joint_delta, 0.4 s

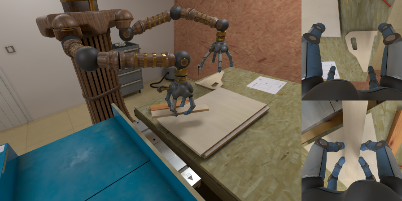R joints 23 91 -96 72 93 -84 -46, 813 -91 133, -1 0 -100, -9 100 0, 60, tips 0 -41 177, 41 7 177, 5 39 176, -39 -5 176. L joints 51 108 -114 70 -64 75 -137, 793 502 207, 0 0 -100, -86 -52 0, 195, tips 0 110 179, 109 0 179, 0 -110 179, -110 0 179. Torso joints 338. Camera 1161 -706 629, -57 63 -52, 77 64 -7

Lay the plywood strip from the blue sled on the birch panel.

R368467494336488515305485t502523489i469475483m477471484r529524484 L500500500501500499501500i500500500m500500500r500500500 T501
